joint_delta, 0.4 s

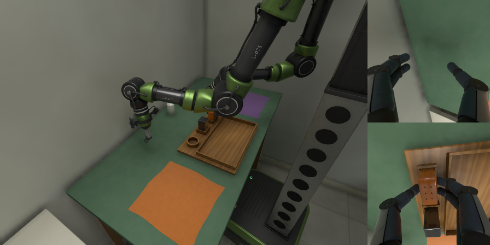R joints -49 -4 97 -27 -63 -134, 385 59 852, 0 1 -100, -99 -15 0, 30, tips 0 -24 145, 12 23 147, -12 23 147. L joints 28 13 86 -10 -110 -38, 524 441 900, 43 -4 -90, -89 13 -43, 75, tips 0 47 146, 12 -46 147, -12 -46 147. Torso joints 731. Base. Camera -86 803 1467, 54 -58 -61, -76 -65 -5

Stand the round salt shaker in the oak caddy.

R506510556494390538513t500494500i500508500m500508500 L364526463422483436501t500501500i500500500m500500500
